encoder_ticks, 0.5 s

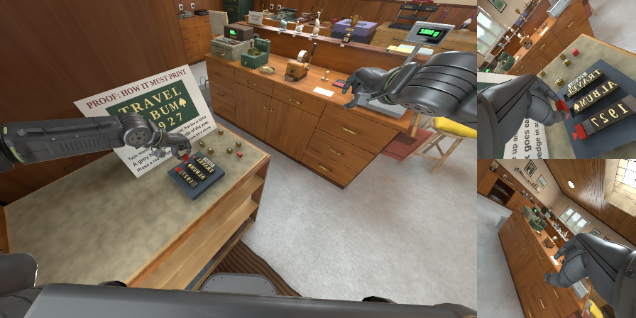R joints 119 72 -103 125 50 -61 65, 545 -267 316, 47 0 -88, 88 0 47, 19, tips 12 18 104, 13 61 105, 6 37 63, -9 34 55, -18 33 50. L joints 107 63 -123 112 81 -35 16, 513 222 92, -1 0 -100, -80 60 1, 9, tips 13 -24 104, 13 -53 105, 6 -38 52, -8 -35 47, -18 -35 43. Torso joints 730. Base. Camera 131 4 536, 65 3 -76, 5 -100 0
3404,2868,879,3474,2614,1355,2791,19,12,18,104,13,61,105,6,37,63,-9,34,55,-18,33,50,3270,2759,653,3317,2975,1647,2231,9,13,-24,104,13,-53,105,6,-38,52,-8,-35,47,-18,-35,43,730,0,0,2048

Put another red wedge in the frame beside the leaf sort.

3404,2868,879,3474,2613,1355,2792,19,13,17,104,12,61,105,6,37,63,-9,34,55,-17,33,50,3240,2754,657,3299,2999,1676,2166,0,15,-38,100,15,-39,100,6,-38,52,-9,-35,48,-18,-35,43,730,0,0,2048
